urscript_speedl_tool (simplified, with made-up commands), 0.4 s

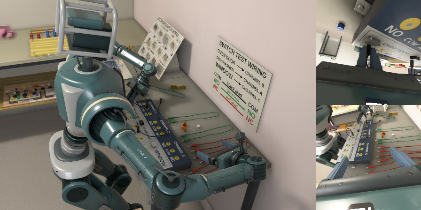R 225 759 822, -48 36 80, 86 0 51, 110. L -133 866 1268, -55 70 -46, 65 0 -76, 11. Base. Camera 1750, 2 57 82, 100 -3 0

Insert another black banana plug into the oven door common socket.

right: speedl(in_tool([0.000, 0.000, 0.000, 0.00, 0.00, 0.00]), a=5)
right: rq_move(0)
left: speedl(in_tool([-0.009, 0.000, -0.009, 0.00, 0.00, 0.00]), a=5)
left: rq_move(255)
set_base([0.000, 0.000, 0.000])
